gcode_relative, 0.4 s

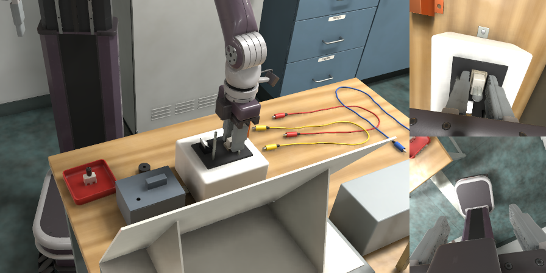R 349 -85 291, -1 0 -100, 0 -100 0, 94. L 503 421 112, 0 0 -100, 92 38 0, 27. Camera 1278 253 777, -76 10 -64, 8 99 7

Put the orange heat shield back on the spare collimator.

T2 G91 G1 X-0.2 Y-0.6 Z28.7
